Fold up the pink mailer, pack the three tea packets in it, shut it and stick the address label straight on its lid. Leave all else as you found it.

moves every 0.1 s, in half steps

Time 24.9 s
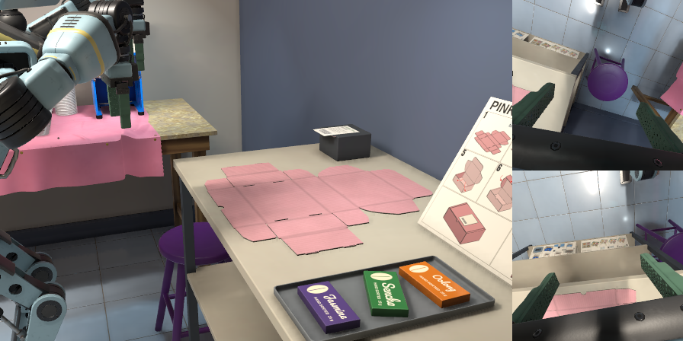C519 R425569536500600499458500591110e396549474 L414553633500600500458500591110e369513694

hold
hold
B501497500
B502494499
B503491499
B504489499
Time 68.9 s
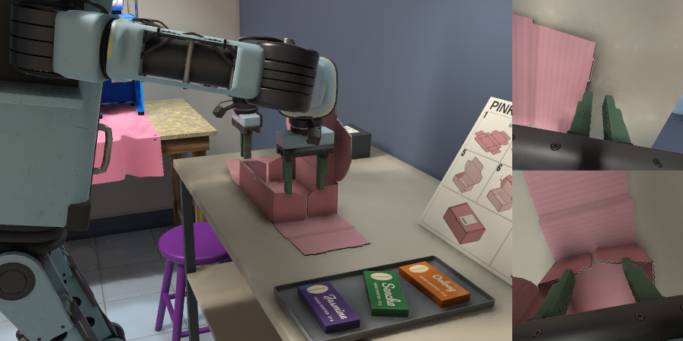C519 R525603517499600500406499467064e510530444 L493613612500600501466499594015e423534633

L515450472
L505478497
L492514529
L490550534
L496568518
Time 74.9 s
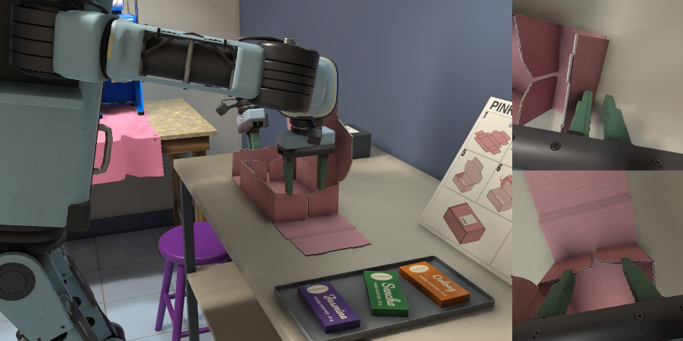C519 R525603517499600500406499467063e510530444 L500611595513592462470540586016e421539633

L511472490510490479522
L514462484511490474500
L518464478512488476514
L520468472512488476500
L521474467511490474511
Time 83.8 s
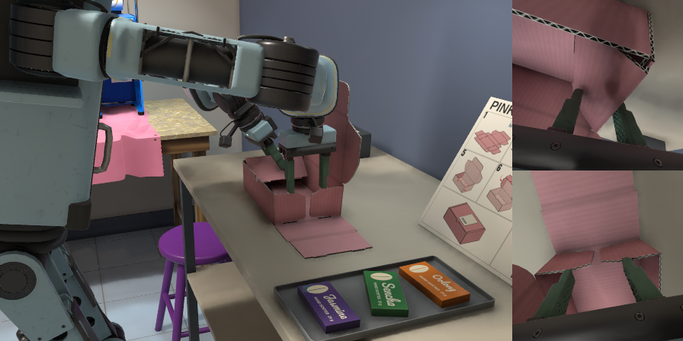C519 R526602517501600500406501467065e510530444 L516607567553584508469510595040e435548619

L499536503516500505490e517508480
L497528508512500505486
L496516515506500504500
L498514514501500502490
L496510515501498502490
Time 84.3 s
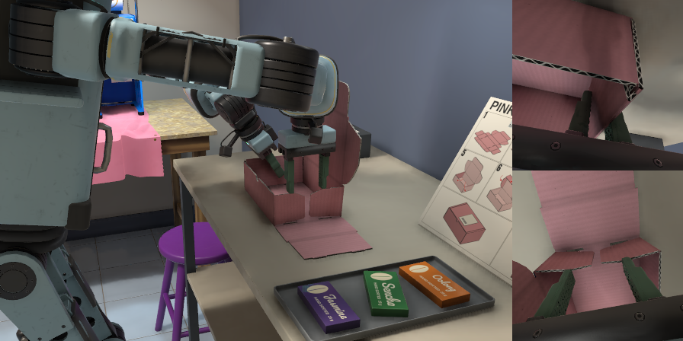C519 R526602517501600500406501467064e510530444 L515611569551585515470501595016e437548618

L497506513
L497504513503498501495
L497506513
L499512512
L499518512
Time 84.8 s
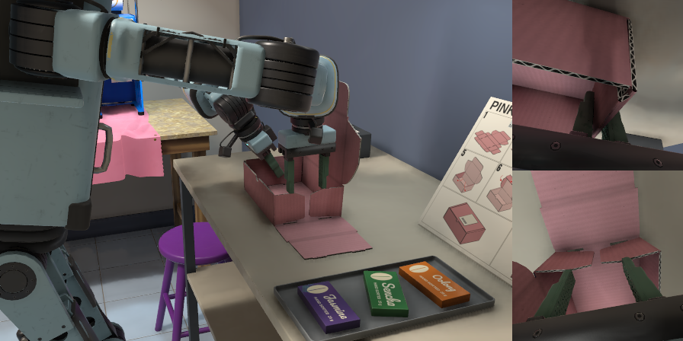C519 R526602517501600501406501467064e510530444 L514612570551585515470501595011e436549618

L498526510
L500532509
L500536509
L500532509
R496524497 L500536509
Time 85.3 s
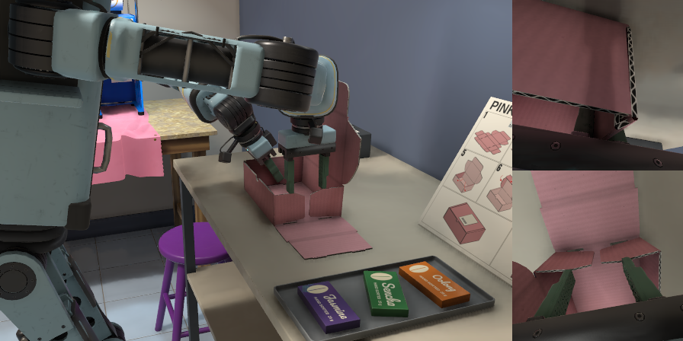C519 R526602517501600501406501467064e509530444 L514615570551584516470501595010e436551617

L500540509
L500540509
R496524497499500503495 L500540509502500499506
R496526497
hold
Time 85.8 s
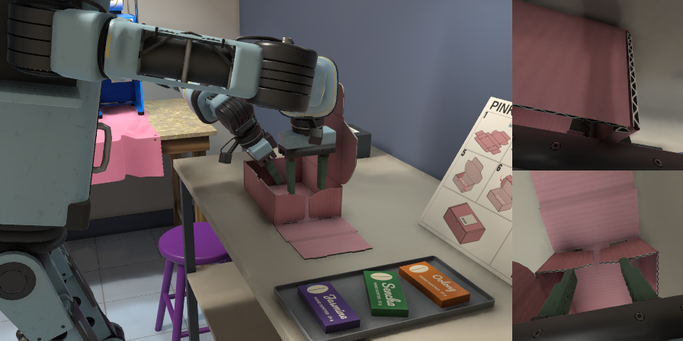C519 R526602517500600501406500467058e509530444 L514617570549586514470501595016e436551617

L503534510
hold
hold
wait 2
R487486491500502500500 L506524508
R476454483500508500500 L508514507
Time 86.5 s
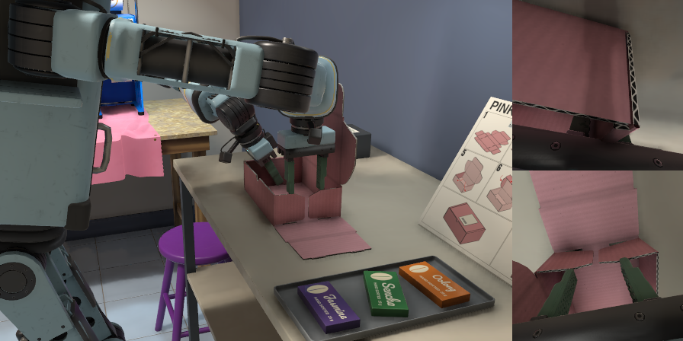C519 R524602516500600500405500467059e510530443 L514617570548587514470501595016e437551617

R486446478500522500500 L508512507
R497464472500534500500
R504488464500544500500e498488465
R511500459501550502489e496492462 L503518505503500496500e501500497
R512508458499554503500
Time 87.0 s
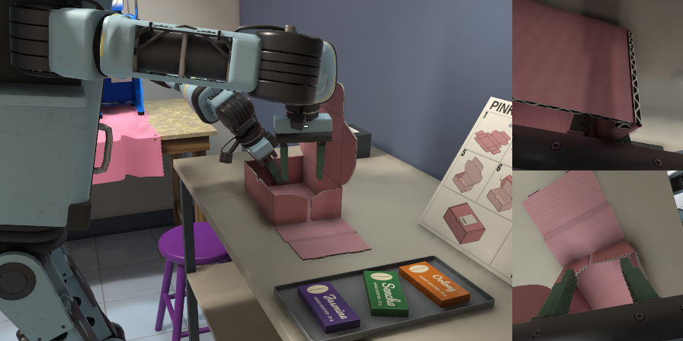C519 R523593507501600501400501500056e510525432 L515616570550585515470501595016e437550617

R512510458499554503482
R512510458500554500500 L501518506
R514508457500554500490
R515512454498554501500
R519516453498554501489
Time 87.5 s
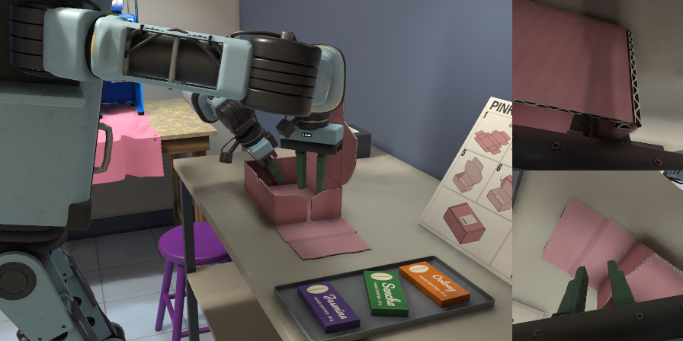C519 R527594495501600500413501550027e508526422 L515616570550585515470501595016e437550617

R526522449500552500500e490504462
R534530443500552500500e487504462
R542538436501554502500e485512463
R547544434500554500500e485516465
R543552435500550500500e486520473
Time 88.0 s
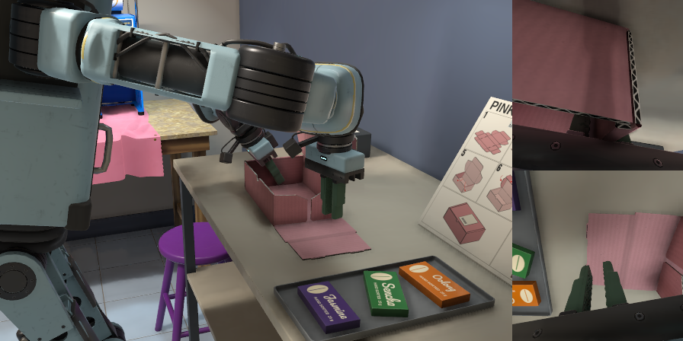C519 R536603479500600500449501586016e504529412 L515616570550586515470501595016e437550617

R539556444500544500500e487520484
R525568465500528500500
R512574487500512500500
R502558499
R502530504
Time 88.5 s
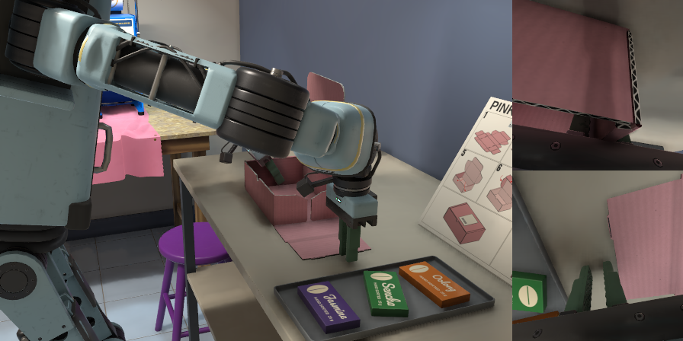C519 R542619471500600500470500595016e502536412 L515616570549586515470501595016e437550617

R501518502
R501518502
R500518500
R500518500498500501500
hold
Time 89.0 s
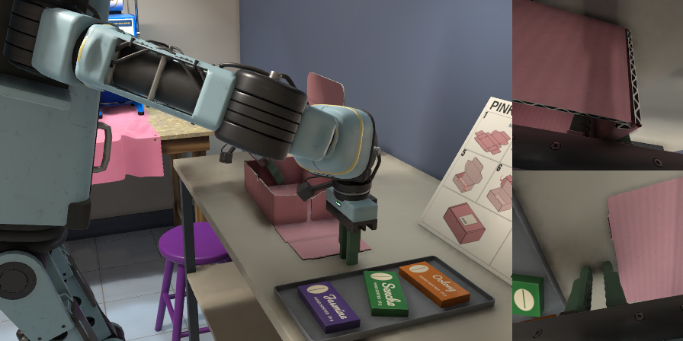C519 R542620471500600500470500595016e502537412 L515616570550586515470501595016e437550617

hold
R493514504500502500500
R488510508499506498500
R487510513
R485508519499500503500
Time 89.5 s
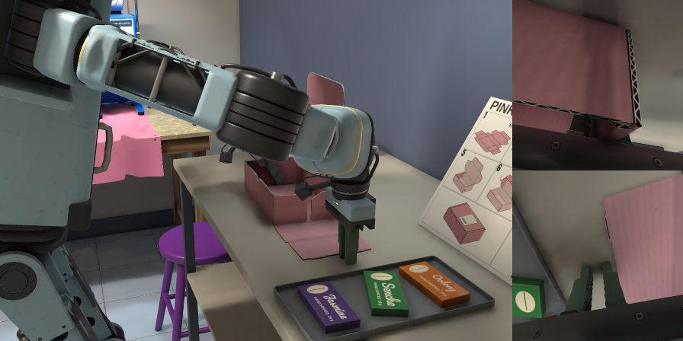C519 R541620472502600499473501596015e502537412 L515616570549586515470501595016e437550617

R488504520
R493496513
R495478512
R494456519
R491444531e508472503
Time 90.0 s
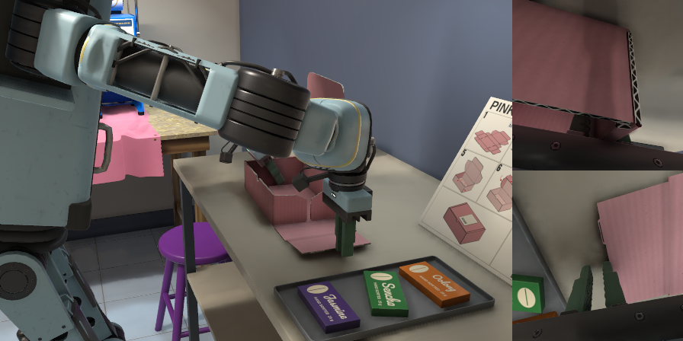C519 R540615474501600498473502596015e502535412 L515616570549586515470500595016e437550617

R490448534
R497478508
R507514474
R508552467
R506568481
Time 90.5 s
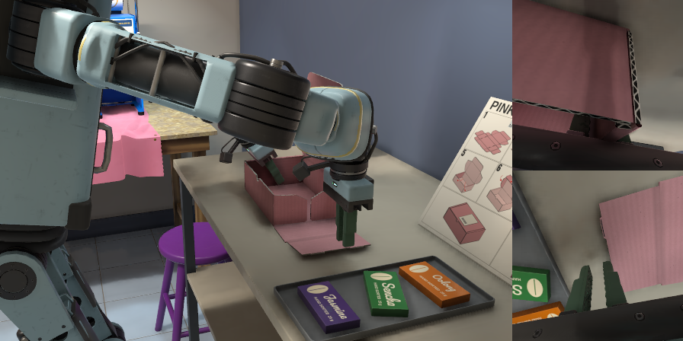C519 R540613472500600499472501596016e502534411 L515616570549586515470501595016e437550617

R499550507
R496514522503500501500
R492482529515500504500
R491462536529500508500
R486458547537500511500e492490475
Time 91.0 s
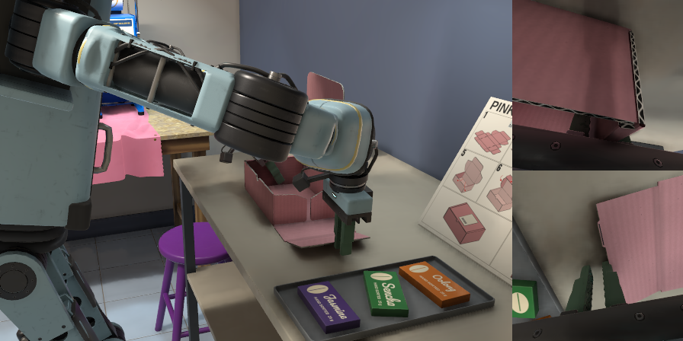C519 R539615476497600509473491596015e501536410 L515616570550586515470500595016e437550617

R484466557537500511500
R482476561534498510500
R482490561530498510500
R489508544522500507500
R493522530513500504500
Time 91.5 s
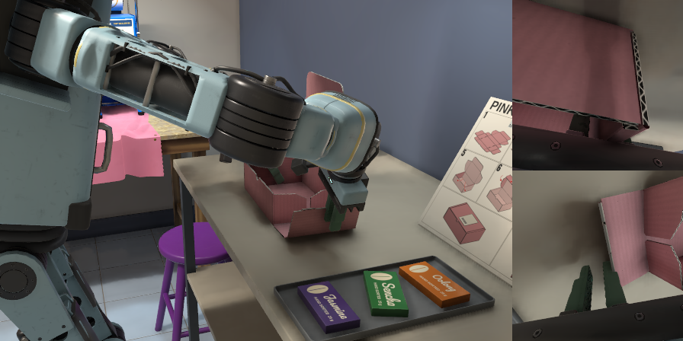C519 R536610488490593535474463589015e500538408 L515616570549586515470500595017e437550617

R495518521
hold
hold
hold
R501502502502500499500
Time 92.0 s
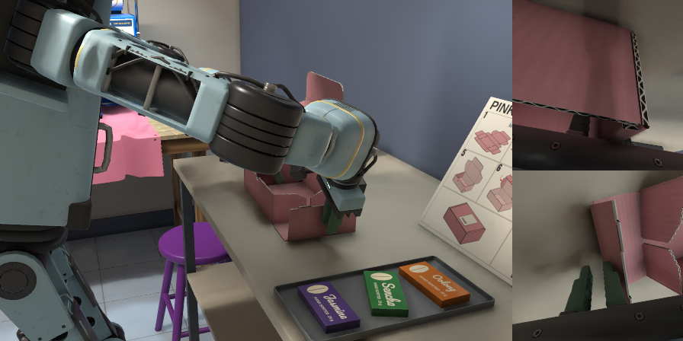C519 R535612491489592538474460588016e500539409 L515616570549586515470500595017e437550617

R501500502504500500514
R498494510515502499500
R497486517529506499526
R497486520535508498500
R497490521538508499518
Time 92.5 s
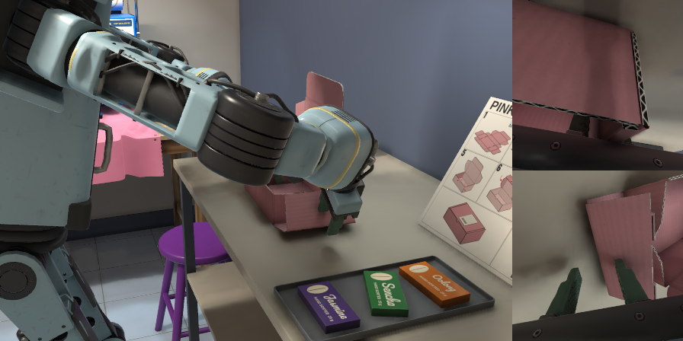C519 R534609493492584554477445581046e496542403 L515616570549586515470500595017e437550617

R498500528538508499500
R498508532535510498500
R497508538529516492500e484524490
R496504540522520486494
R495496534513518487500
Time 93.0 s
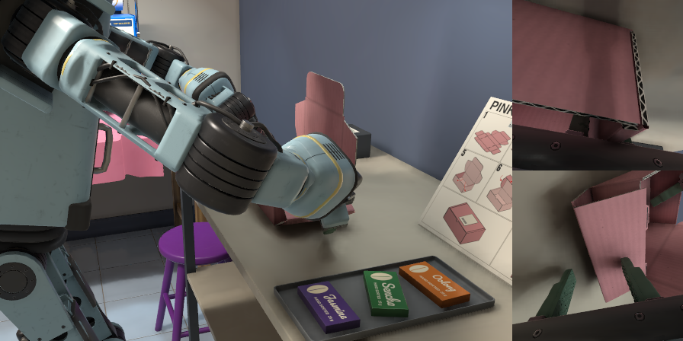C519 R533609502505564577482425564061e491548399 L515616570549586515470500595017e437550617

R498488523504516487500e507480496
R502484517502516486500e512472496
R497486517498512487500
R494488519494510488497
R494488519489510488500
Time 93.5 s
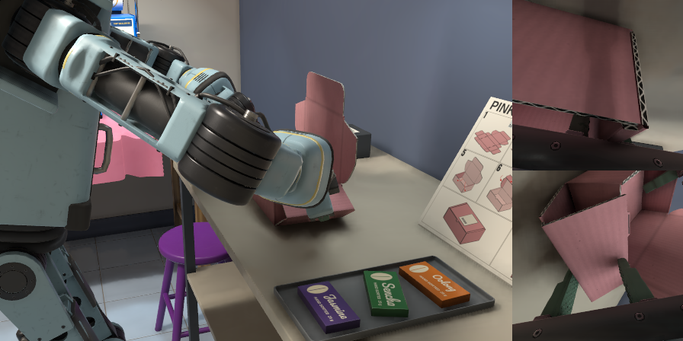C519 R532605507523562575480428566053e492545399 L515616570549586515470500595017e437550617

R497488520485510488500
R496486527477508485500
R494486532470506484500
R494492537465504484500
R494498537461504484500
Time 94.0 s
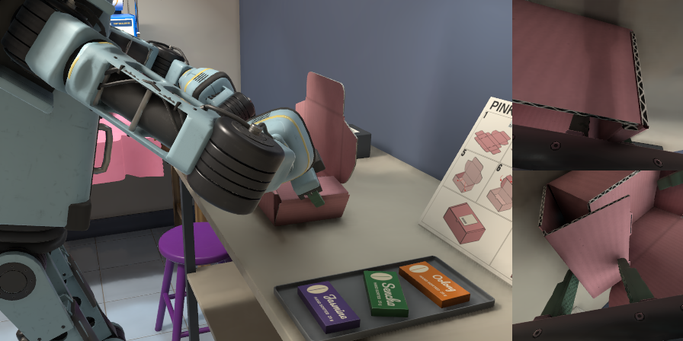C519 R530602514537573558476447582053e494551408 L515616570549586515470500595017e437550617

R494508537459502485500
R494514532463500489500e528500582
R497514520477500494500
hold
hold
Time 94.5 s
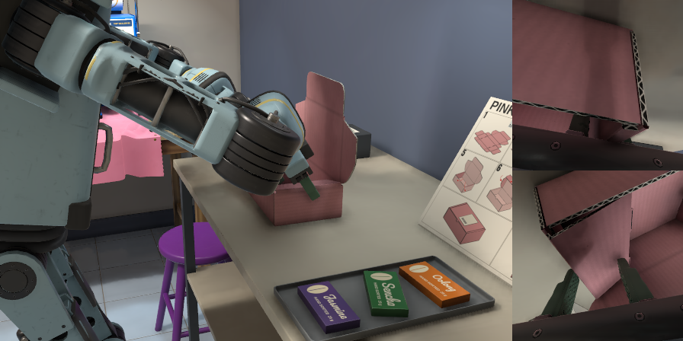C519 R529603521545581538473471592053e500552423 L515616570549586515470500595017e437550617

hold
hold
R508502503499500503500
R513502507499500503497
R513506507493500499500
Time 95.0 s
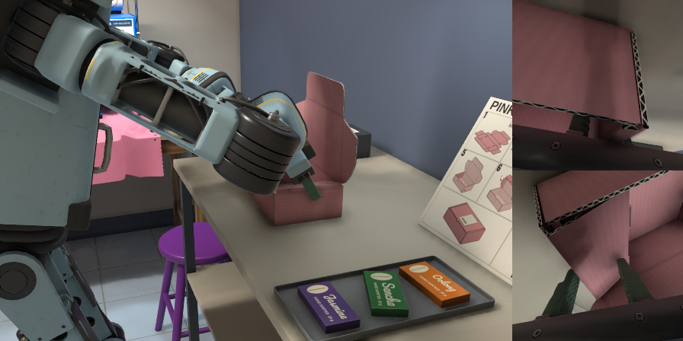C519 R530603521544582538474471592050e500552424 L515616570549586515470500595017e437550617

R505512506484500495496
R503516505481500494500
R499520507481498494490
R500532504479498495490
R498540505480498497490
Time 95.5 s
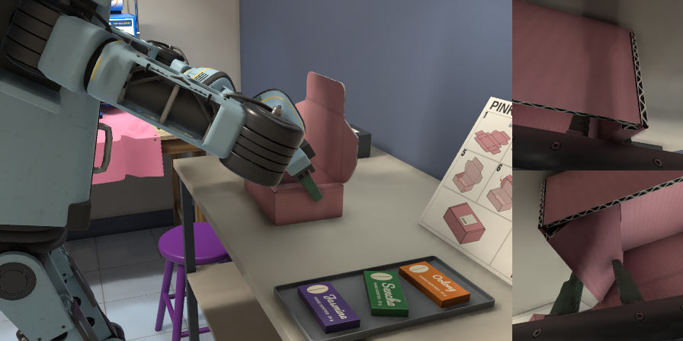C519 R531607520549584523473490596039e502551432 L515616570549586515470500595017e437550617

R500540500483498497500
R500536500490498498486e499506516
R501524493496498500500
R501518493499498503486
R502516490
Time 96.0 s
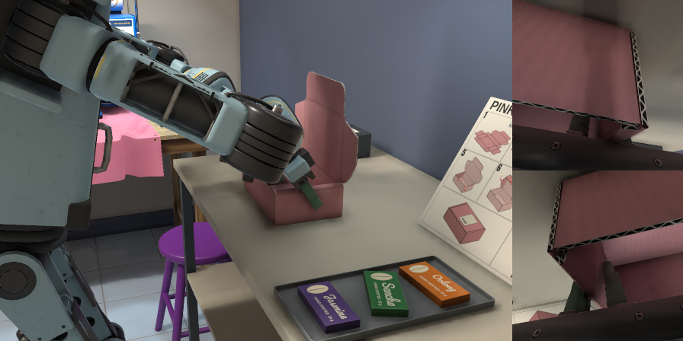C519 R532611517551585514472501596013e502552434 L515616571549586515470500595017e437550617

R500510496
hold
R499510498
R499516498
R499524498
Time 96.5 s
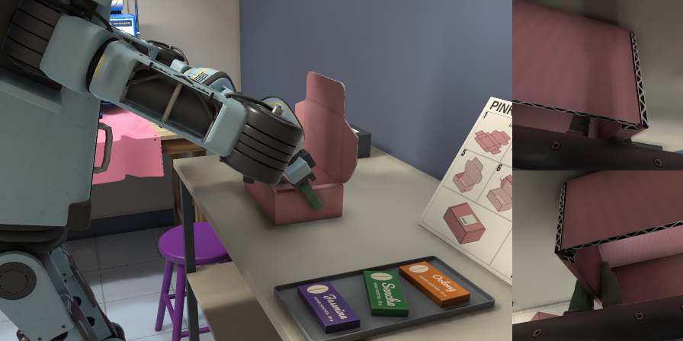C519 R532612517551585515472500596010e502552433 L515616571549586515470500595017e437550617

R499532498
R499536498
R499534498
R500534500
R498536501
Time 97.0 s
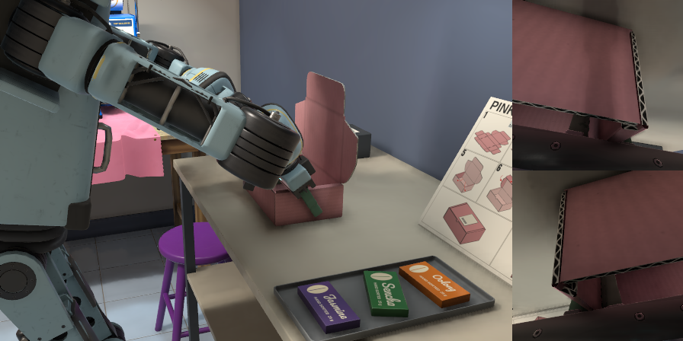C519 R532615517551585514472500596010e501554433 L515616570549586515470500595017e437550617

R498540501
R500542500
R500540500501500497506
hold
hold
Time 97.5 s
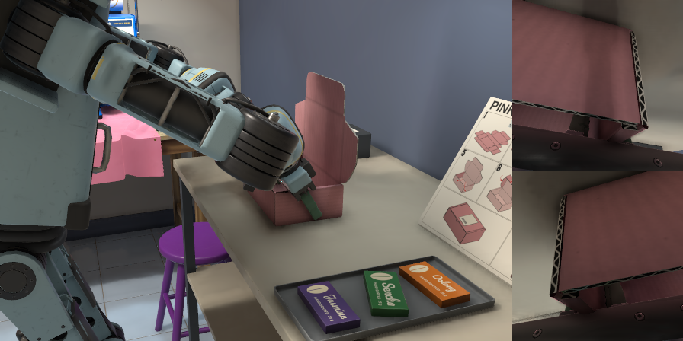C519 R532617517548586515472499596016e500554434 L515616570549586515470500595017e437550617

hold
R502510499498500492514e500502500
R496484497e504492496
R476444492e507482483
R454408485e510470475
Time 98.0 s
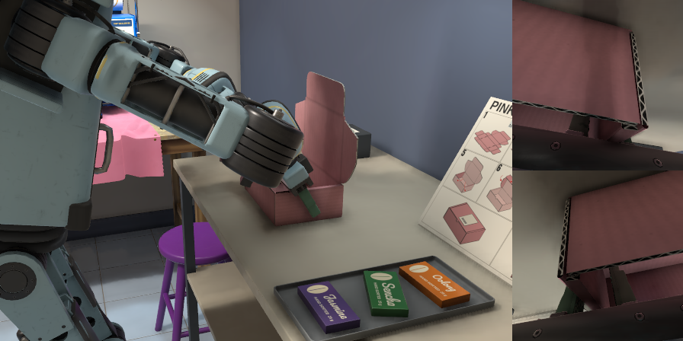C519 R529612516549586514471500596030e502552432 L515616570549586515470500595017e437550617

R452406475500496496500e509464469
R459424467496490502500e506464463
R475450450491478505500e501462444
R490472431488466506509e493458420
R502490416484458508500e483456405
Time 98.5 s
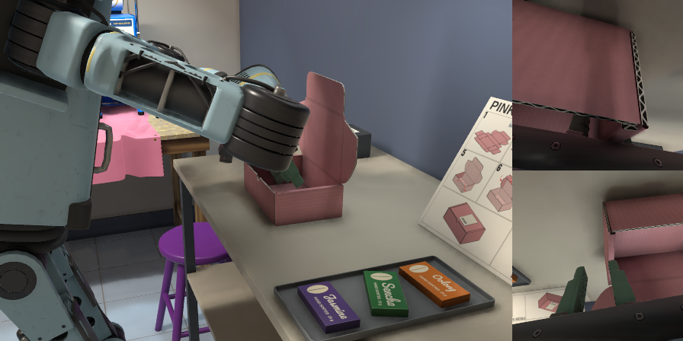C519 R519593505545587518456504590035e503542418 L515616570549586515470500595017e437550617

R510500410482452509512e475454403
R514504408481450512500
R514504408481450512508
R514502408482450509500
R511504407482450509509
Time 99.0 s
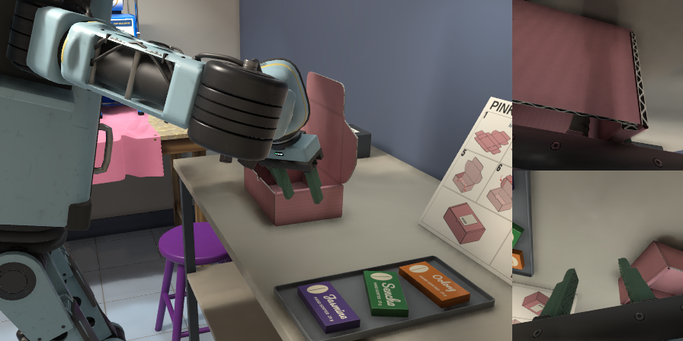C519 R522593480528594520420512559055e494530394 L515616570549586515470500595017e437550617

R513504406480450510500
R513506406480448510508
R513510406480448510500
R514516403480450510509
R514528403480450510500
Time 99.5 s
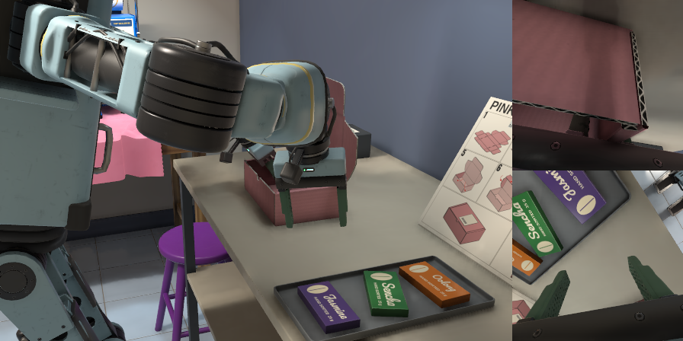C519 R525595454511599512401510513081e483524381 L515616570549586515470500595017e437550617

R514542403480448510500
R514554403480448510500e488496490
R513556410482452509500
R510534444489470505500
hold
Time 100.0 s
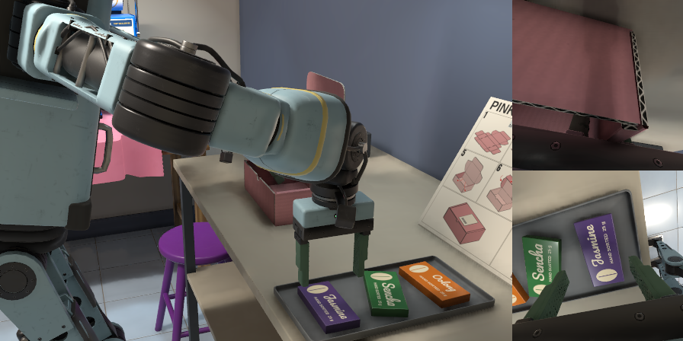C519 R528606431500600500404500471081e479524378 L515616570549586515470500595017e437550617

hold
R501502502
hold
hold
R501502502
hold
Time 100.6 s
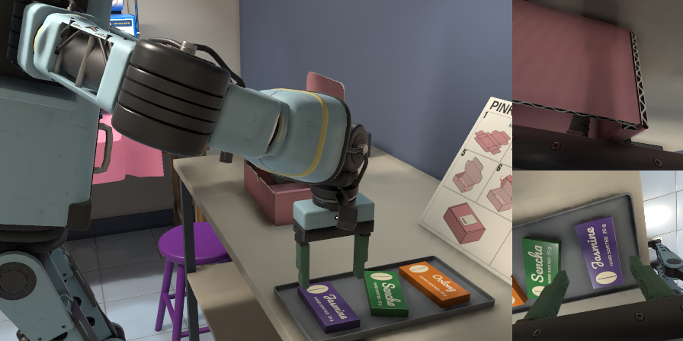C519 R528606431500600500404500471081e479524378 L515616570549586515470500595017e437550617

R501502502
hold
hold
hold
R497542495500500500494
R493576490
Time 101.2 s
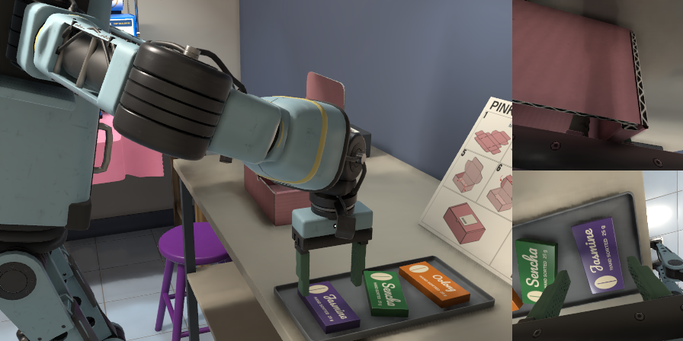C519 R527612430500600500404500471075e480525378 L515616570549586515470500595017e437550617

R495564494499500503500
R500530500
R500512500
hold
hold
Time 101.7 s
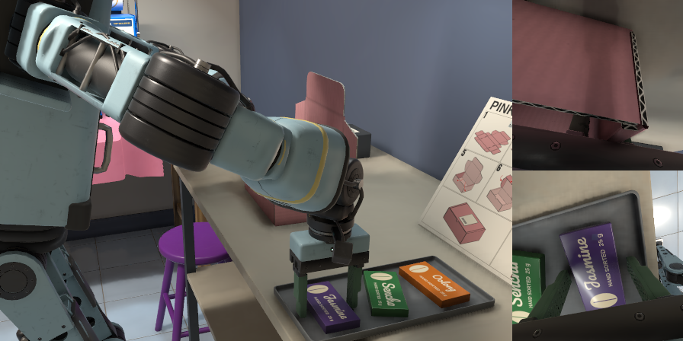C519 R527619430499600499404499471075e481528380 L515616570549586515470500595017e437550617

R503500501500500500474
hold
hold
hold
hold
hold
